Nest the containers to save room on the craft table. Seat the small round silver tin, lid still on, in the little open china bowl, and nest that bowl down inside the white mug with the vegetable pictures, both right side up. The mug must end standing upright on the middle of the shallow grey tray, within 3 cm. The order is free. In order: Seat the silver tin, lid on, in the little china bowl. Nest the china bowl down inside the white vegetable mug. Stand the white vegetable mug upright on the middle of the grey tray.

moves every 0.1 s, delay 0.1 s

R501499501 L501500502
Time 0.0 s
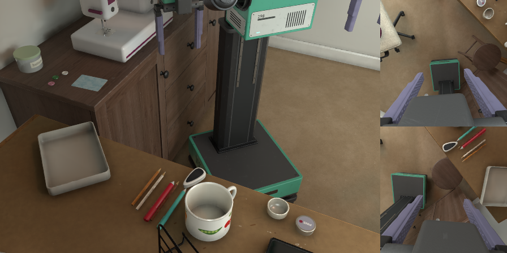C541 R497616450500600501406500467080e479572521 L603599447500600500406500467080e620573511

R498506502498500499500
R494517502494501498484
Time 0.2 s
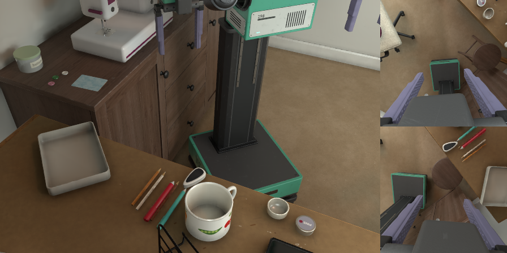C541 R497617450500600500406500467080e478572521 L604599447500600500406500467080e620573511

R488529502491501497500
R485539502488501497500e489515530
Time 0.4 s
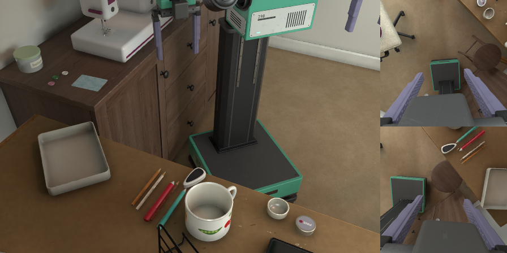C541 R494624450503600493405500468080e475576526 L604599447500600500406500467080e620573511

R486547499486501496500e492515534 L500499502
R488550497485502496500e492520531
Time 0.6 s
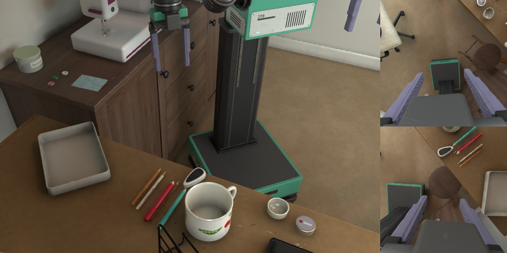C541 R491634450506598483405500468064e473579534 L603599447500600500406500467080e620573511

R492551491484502495500e494518523
R498551485484502495500e497510513
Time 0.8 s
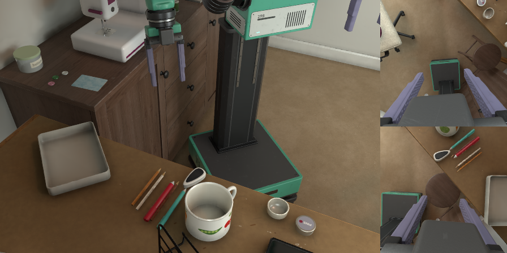C541 R489645448510595471405500470064e472584539 L603599447500600500406500467080e620573511

R508545479488502497500
R519536471494501499500
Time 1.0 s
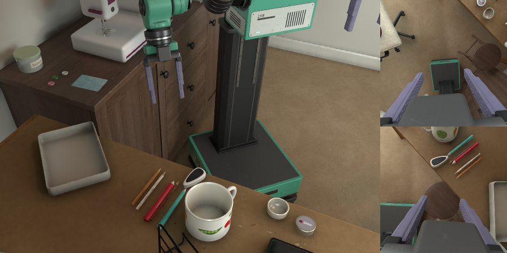C541 R490656444512592462404500471064e471585538 L603599447500600500406500467080e620573511

R528526465498501500500
R534515462498501500500
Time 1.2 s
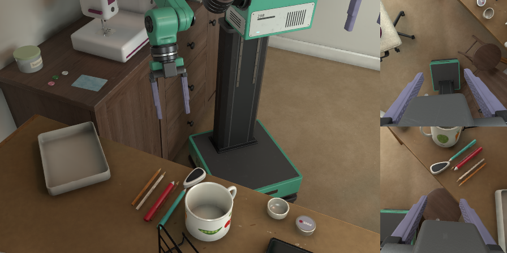C541 R496662436512591461404500471064e469587528 L603599447500600500406500467080e620573511

R539506462
R541501463498501500500
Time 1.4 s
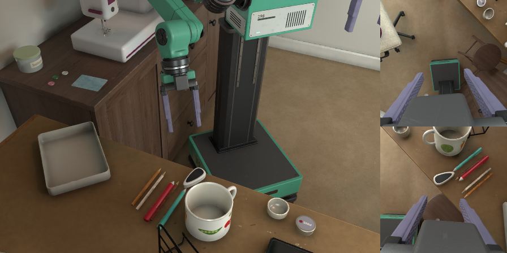C541 R504664427512591460404500471064e468592518 L603599446500600500406500467080e620573511

R542499464
R542499464498502500500
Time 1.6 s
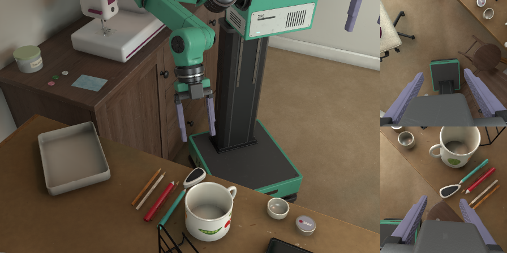C541 R514664419512591460404500471064e468601507 L603599447500600500406500467080e620573511

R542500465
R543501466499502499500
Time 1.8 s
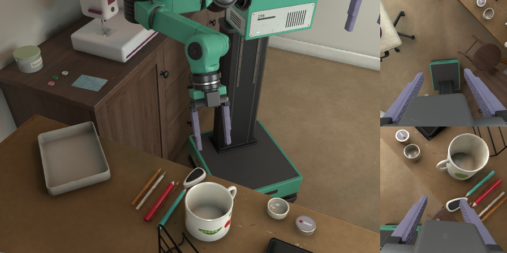C541 R523664412512590459404500472064e472617497 L603599447500600500406500467080e620573511

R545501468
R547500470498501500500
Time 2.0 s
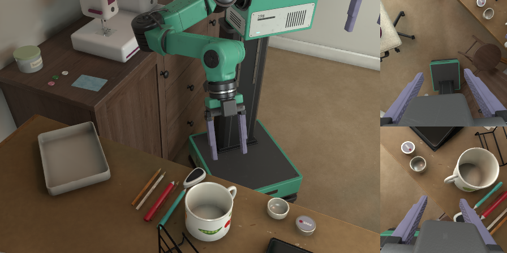C541 R532664404513590459404501472064e482629487 L603599446500600500406500467080e620573511

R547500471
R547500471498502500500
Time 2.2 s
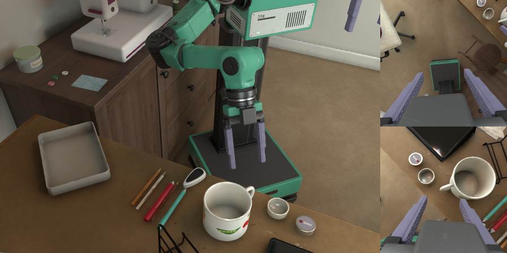C541 R542664397512590457404500473064e492634479 L604599446500600500406500467080e620572511

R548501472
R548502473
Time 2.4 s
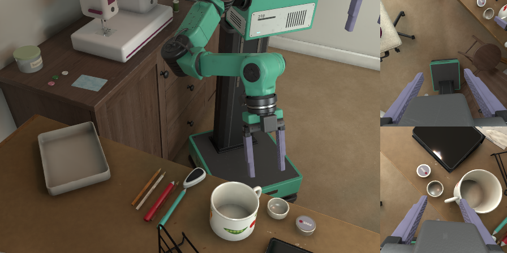C541 R553665391512589457404500474064e503635473 L603599447500600500406500467080e620572511

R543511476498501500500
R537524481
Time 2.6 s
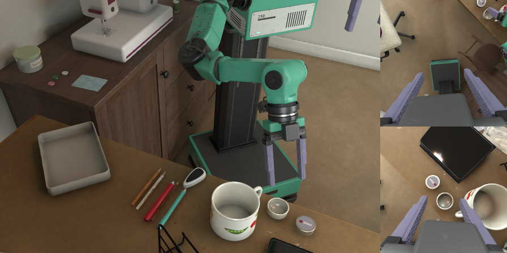C541 R563666385512589456403500474064e514634469 L604599446500600500406500467080e620572511

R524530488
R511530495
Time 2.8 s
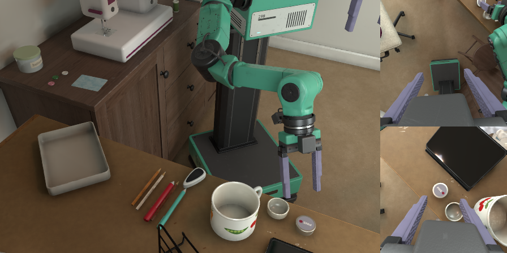C541 R569673382512589455403500474064e521635469 L604599446500600500406500467080e620572511

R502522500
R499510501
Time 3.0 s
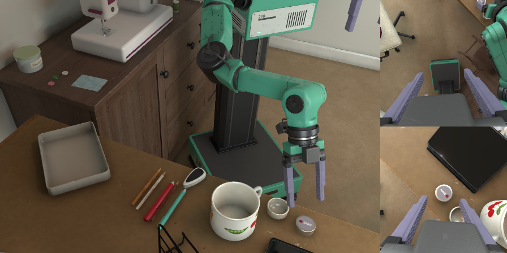C541 R570678381512589455403500474064e522636469 L603599446500600500406500467080e620572511

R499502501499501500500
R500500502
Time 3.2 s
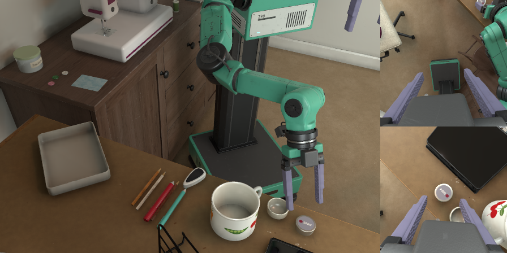C541 R569679381512588455403500475064e522637469 L603599447500600500406500467080e620572511

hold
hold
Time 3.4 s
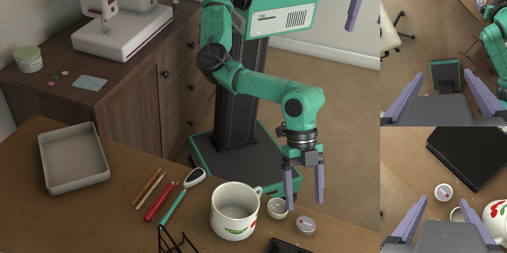C541 R570679381511588454403500475064e521637469 L603599447500600500406500467080e620572511

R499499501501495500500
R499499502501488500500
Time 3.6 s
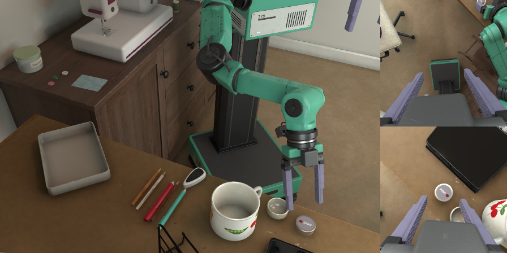C541 R569679381513589455404500472064e521637469 L603599447500600500406500467080e620573511

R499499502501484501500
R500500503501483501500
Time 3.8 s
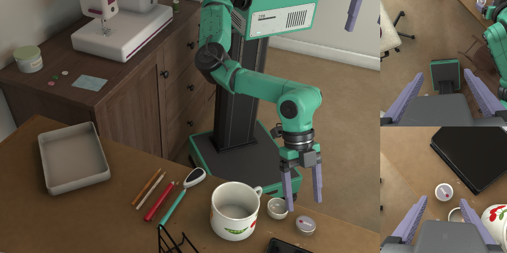C541 R569679381517589458408499461064e520636469 L603599447500600500406500467080e620573511

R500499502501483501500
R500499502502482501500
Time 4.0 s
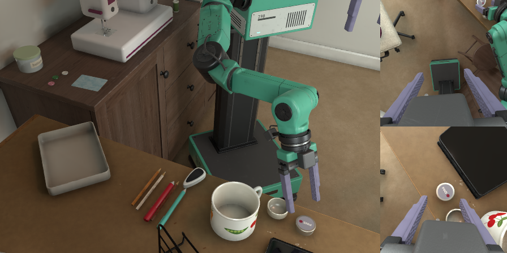C541 R569679381522589461414499449064e519635469 L603599447500600500406500467080e620573511

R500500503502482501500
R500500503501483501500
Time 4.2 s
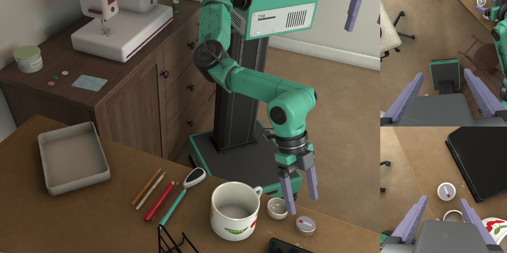C541 R569679382526590466422500438064e520634468 L603599446500600500406500467080e620572511

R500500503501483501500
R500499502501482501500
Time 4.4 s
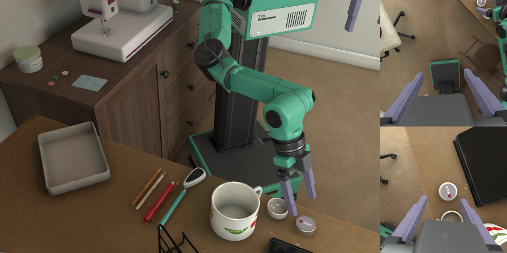C541 R569680382530591470430500429064e520632468 L603599446500600500406500467080e620572511

R500503502501486501500
R500509503501491501500
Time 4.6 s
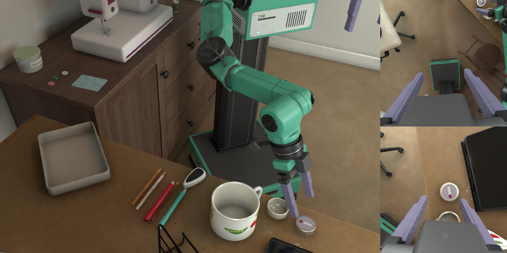C541 R569680382533591475439500421064e523631467 L603599446500600500406500467080e620572511

R499510503
R500506502
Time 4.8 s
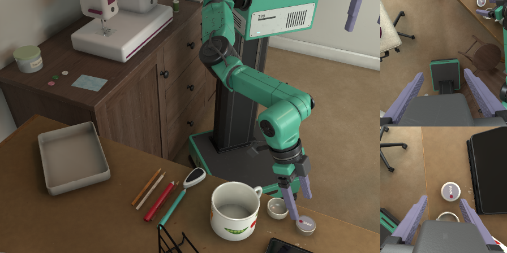C541 R569683382533591477442500419064e524631467 L603599446500600500406500467080e620572511

R500502502
hold
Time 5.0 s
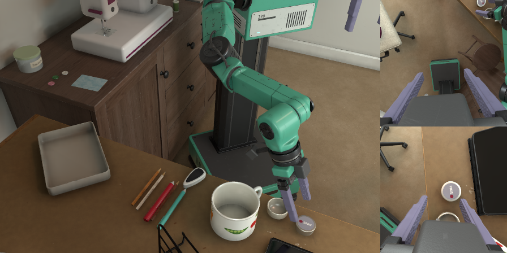C541 R569684382533591477442500419064e524631467 L603599446500600500406500467080e620572511

hold
R500499502500499500460
R500499502500499500460
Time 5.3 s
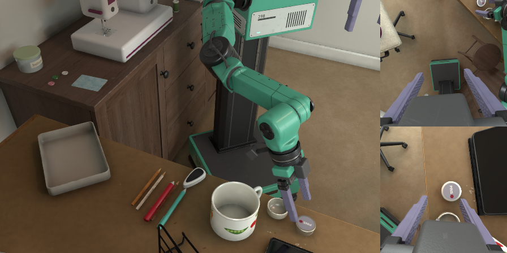C541 R569684382533591476442500419064e524631467 L603599447500600500406500467080e620572511

R501499502500500500460
R501498502500500500460
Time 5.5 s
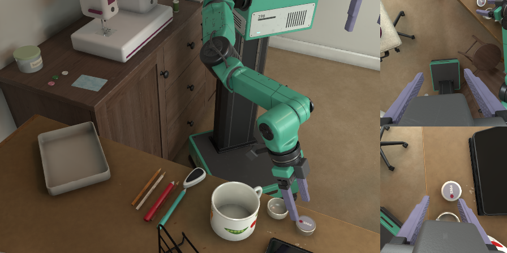C541 R569684382533591477442500418026e524631467 L603599446500600500406500467080e620572511

R500498502
hold
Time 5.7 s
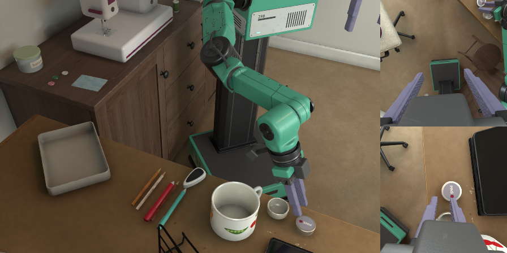C541 R569684382533591477442500418010e524631467 L603599446500600500406500467080e620572511

hold
hold
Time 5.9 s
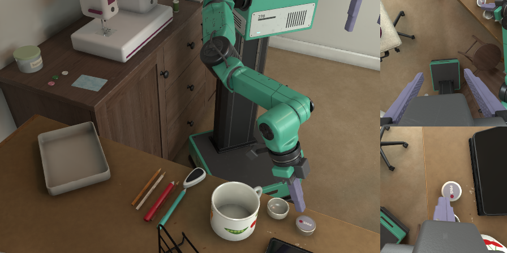C541 R569684382533591477442501418000e524631467 L603599446500600500406500467080e620572511

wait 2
R501498503
R501498504
hold
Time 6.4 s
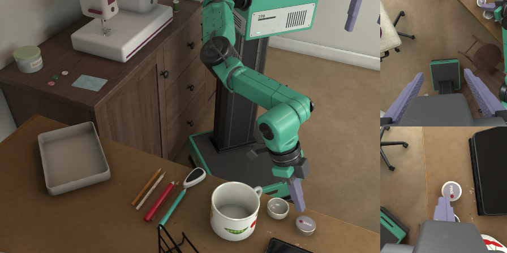C541 R569683383533591477442500418000e524631467 L603599446500600500406500467080e620572511

hold
hold
